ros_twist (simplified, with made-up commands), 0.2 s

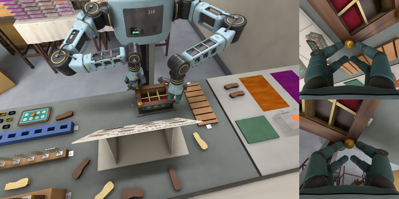R 318 -95 93, -8 -4 -100, 41 -91 0, 25, tips 18 -20 130, 19 21 131, -19 10 128, -19 -9 127. L 460 93 94, 6 8 -99, -81 59 -1, 24, tips 19 20 130, 19 -20 130, -19 -9 128, -19 10 128. Base. Camera 840 -119 691, -56 11 -82, 20 98 -1

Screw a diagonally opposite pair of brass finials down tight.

right_twist: {linear: {x: 0.000, y: 0.000, z: 0.000}, angular: {x: 0.00, y: 0.00, z: 0.00}}
right_gripper: {position: 0.032}
right_thumb: {thumb_x: -0.001, thumb_y: -0.004, thumb_z: 0.005}
right_index: {index_x: 0.000, index_y: 0.000, index_z: 0.000}
right_middle: {middle_x: 0.000, middle_y: 0.022, middle_z: 0.010}
right_ring: {ring_x: 0.000, ring_y: -0.024, ring_z: 0.010}
left_twist: {linear: {x: 0.000, y: 0.000, z: 0.000}, angular: {x: 0.00, y: 0.00, z: 0.00}}
left_gripper: {position: 0.035}
left_thumb: {thumb_x: -0.005, thumb_y: 0.022, thumb_z: 0.004}
left_index: {index_x: 0.000, index_y: -0.003, index_z: 0.004}
left_middle: {middle_x: 0.000, middle_y: -0.026, middle_z: 0.010}
left_ring: {ring_x: 0.000, ring_y: 0.025, ring_z: 0.010}
cmd_vel: {linear: {x: 0.000, y: 0.000}, angular: {z: 0.00}}
